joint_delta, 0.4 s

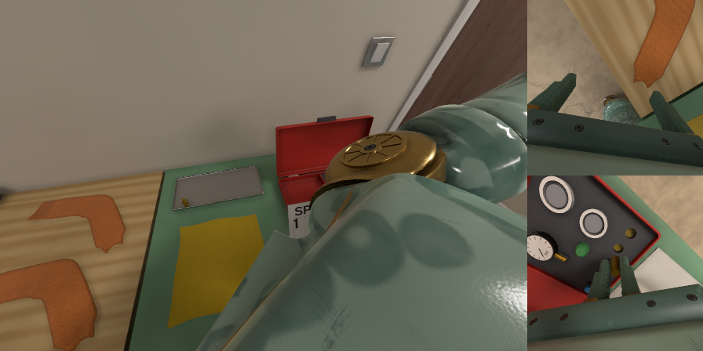R joints 60 139 -117 115 112 -38 55, -7 -584 878, 0 1 -100, -99 -10 0, 15. L joints 67 59 -65 123 98 -109 95, 454 260 949, 26 0 -97, 0 -100 0, 110. Torso joints 325. Base. Head -57 48. Camera 114 -66 1359, 36 -56 -74, -84 -54 0

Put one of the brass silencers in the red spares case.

R507467460473484543490485 L501501500501501499501500 B500500500
